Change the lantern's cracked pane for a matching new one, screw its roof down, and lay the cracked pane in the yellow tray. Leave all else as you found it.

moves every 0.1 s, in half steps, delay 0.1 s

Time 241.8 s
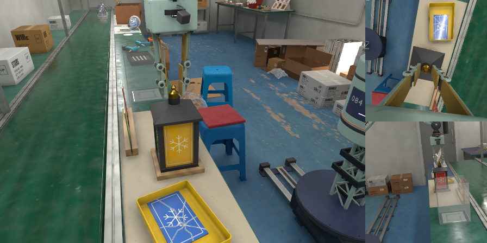C529 R492569422500600500408500461040e588424452

R500500500500418500500
R500500500500418500500
R500500500500424500500
R500500500500452500500
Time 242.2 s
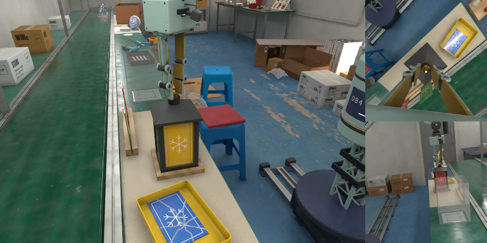C529 R492569422500600500447500415040e588424452

hold
hold
R500500500502500500461
hold
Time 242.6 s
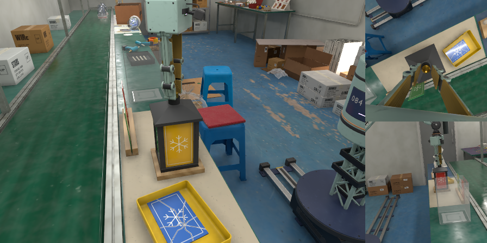C529 R492569422500600500467500406040e588424452

hold
hold
hold
hold
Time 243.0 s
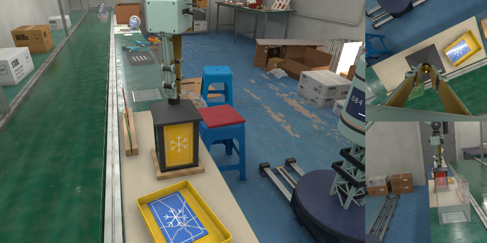C529 R492569422500600501467501406029e589424451

R500500502500506500500
R500500500498536500500
R500502500498566500500
R500502500500580500500
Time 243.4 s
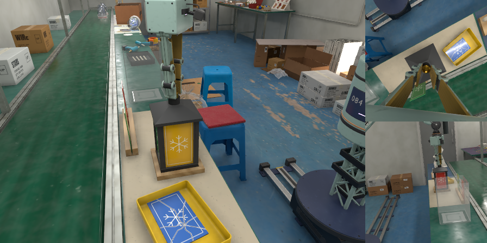C529 R492569422500600501457500410029e589424452

R500500500500582500500
R500500500500584502500
R500502500500584502500
R500502500500582500500
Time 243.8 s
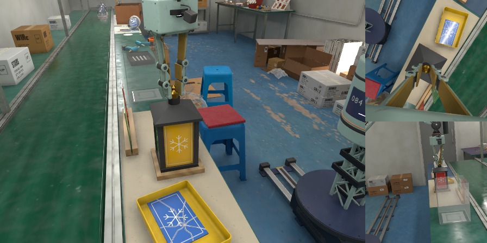C529 R492569422500600501413500450029e588424451

R500500502498582500500
R500500502498584502500
R500500500500584500500
R500502500500582500500
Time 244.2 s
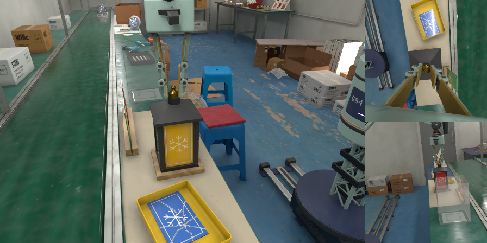C529 R492569422500600500400500509029e588424452

R500502500500574500500
R500500500500568500500
R500500500500560500500
R500500500500552500500
